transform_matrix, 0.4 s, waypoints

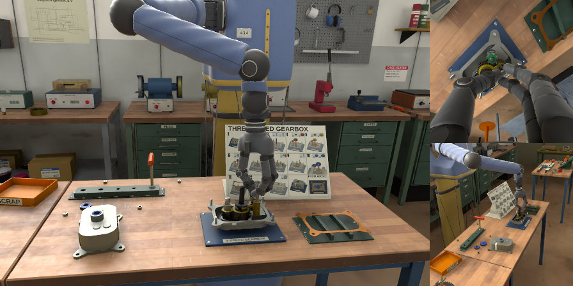R 803 -89 130, 11 5 -99, 64 76 11, 0, tips 0 -10 177, 15 13 178, -15 4 176. Base. Camera 1659 -272 552, -95 6 -31, 6 100 2
matrix: -0.760 0.640 0.108 0.803 0.648 0.760 0.053 -0.089 -0.048 0.110 -0.993 0.130; gripper: 0.000; thumb: 0.000 -0.010 0.177; index: 0.015 0.013 0.178; middle: -0.015 0.004 0.176
base: 0.000 0.000 0.000

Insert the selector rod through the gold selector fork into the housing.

matrix: -0.760 0.641 0.107 0.801 0.648 0.760 0.054 -0.090 -0.047 0.110 -0.993 0.129; thumb: 0.000 -0.003 0.173; index: 0.015 0.002 0.174; middle: -0.015 0.003 0.175
